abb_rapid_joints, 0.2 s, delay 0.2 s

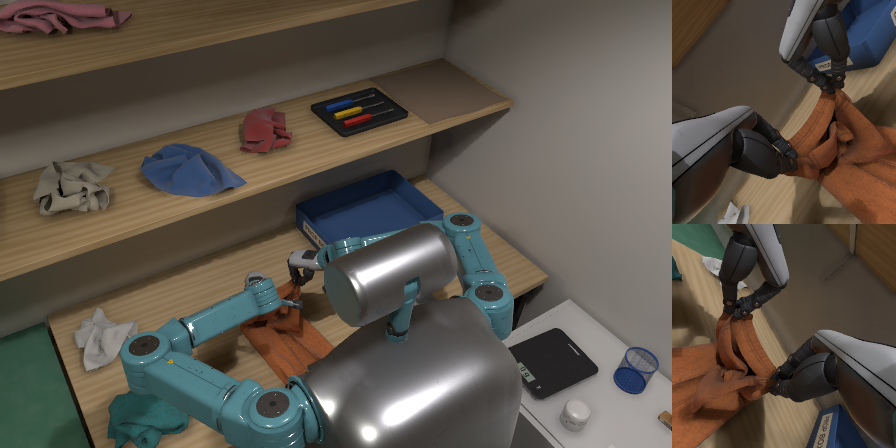R joints 83 38 -88 113 35 -60 57, 530 -74 155, 22 2 -98, 86 48 20, 0, tips 14 39 125, 22 49 125, 2 50 125. L joints 85 31 -92 114 31 -73 73, 518 56 154, 21 2 -98, -93 31 -19, 0, tips 15 -39 125, 22 -51 126, 3 -46 124. Torso joints 338. Base. Camera -441 483 1311, 63 -43 -65, -54 -84 4
T_ROB_R: MoveAbsJ [82.8,37.8,-88.3,112.9,35.4,-60.5,57.3], vmax, fine, tool0;
T_ROB_R: g_MoveTo 0.0;
T_ROB_R: Set_thumb [14.0,39.5,125.1];
T_ROB_R: Set_index [21.6,49.1,125.3];
T_ROB_R: Set_middle [1.5,50.3,125.1];
T_ROB_L: MoveAbsJ [85.4,31.1,-92.1,114.2,31.4,-73.3,72.9], vmax, fine, tool0;
T_ROB_L: g_MoveTo 0.0;
T_ROB_L: Set_thumb [14.7,-39.2,125.0];
T_ROB_L: Set_index [21.8,-51.0,125.9];
T_ROB_L: Set_middle [2.7,-45.9,124.0];
Set_torso [337.7];
Set_base [0.0,0.0,0.0];

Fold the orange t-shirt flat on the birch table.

T_ROB_R: MoveAbsJ [76.2,40.7,-90.3,121.0,21.4,-62.6,64.4], vmax, fine, tool0;
T_ROB_R: g_MoveTo 0.4;
T_ROB_R: Set_thumb [19.7,76.3,106.3];
T_ROB_R: Set_index [17.7,24.4,112.2];
T_ROB_R: Set_middle [4.6,39.8,119.2];
T_ROB_L: MoveAbsJ [80.1,31.1,-96.1,121.2,18.6,-78.6,79.8], vmax, fine, tool0;
T_ROB_L: Set_thumb [19.8,-76.4,105.5];
T_ROB_L: Set_index [17.8,-24.6,111.5];
T_ROB_L: Set_middle [5.5,-37.7,119.0];
Set_base [0.0,0.1,0.0];
